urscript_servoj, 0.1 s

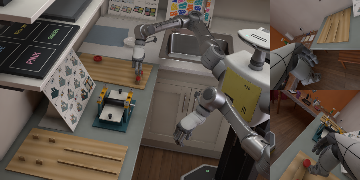R joints 109 140 -113 121 123 -64 -52, 317 -578 106, -1 0 -100, 71 71 0, 43, tips 14 21 134, 26 80 136, 7 81 135, -11 43 71. L joints 82 50 -63 139 62 -101 101, 526 57 183, 0 -1 -100, -100 3 0, 30, tips 15 -28 134, 25 -74 135, 7 -73 135, -11 -74 131. Torso joints 726. Base. Camera 1345 787 1235, -47 -64 -60, -83 56 6
servoj([1.8963, 2.4423, -1.9689, 2.1053, 2.1544, -1.1256, -0.9100]) # right
rq_move(150) # right
set_thumb([0.014, 0.021, 0.134]) # right
set_index([0.026, 0.080, 0.136]) # right
set_middle([0.007, 0.081, 0.135]) # right
set_ring([-0.011, 0.043, 0.071]) # right
servoj([1.4392, 0.8706, -1.1048, 2.4328, 1.0767, -1.7639, 1.7555]) # left
rq_move(182) # left
set_thumb([0.015, -0.028, 0.134]) # left
set_index([0.025, -0.074, 0.135]) # left
set_middle([0.007, -0.073, 0.135]) # left
set_ring([-0.011, -0.074, 0.131]) # left
set_torso([0.726])
set_base([0.000, 0.000, 0.0000])

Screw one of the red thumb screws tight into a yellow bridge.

servoj([1.8868, 2.4356, -1.9940, 2.1036, 2.1507, -1.0974, -0.9271]) # right
set_thumb([0.014, 0.022, 0.134]) # right
set_index([0.026, 0.079, 0.135]) # right
set_middle([0.007, 0.080, 0.135]) # right
servoj([1.4375, 0.8703, -1.1065, 2.4324, 1.0739, -1.7631, 1.7553]) # left
set_torso([0.727])
set_base([0.000, 0.000, 0.0002])
